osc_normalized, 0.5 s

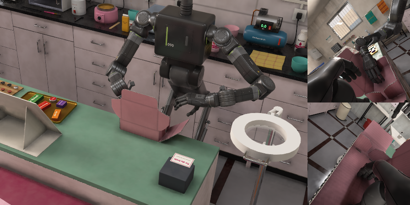R 450 -29 817, 0 0 -100, -1 100 0, 71, tips 15 5 125, 21 89 126, 4 94 125, -12 95 121, -28 95 107. L 437 192 973, 9 -50 -86, -15 85 -51, 52, tips 15 -14 125, 21 -80 126, 4 -81 125, -12 -81 122, -28 -83 109. Camera 1910 684 2005, -77 -34 -54, -43 90 5

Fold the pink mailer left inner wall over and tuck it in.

[0.000, -0.001, 0.000, 0.000, 0.000, 0.000, -0.62, 0.000, -0.022, -0.001, -0.001, 0.007, -0.002, 0.006, 0.007, -0.001, 0.000, 0.000, 0.000, 0.000, 0.000, 0.000, -0.023, 0.175, -0.119, 0.132, 0.005, -0.081, -0.16, -0.004, 0.019, 0.000, 0.001, -0.016, 0.000, 0.000, -0.012, 0.000, 0.000, -0.014, 0.000, 0.000, -0.006, 0.000]
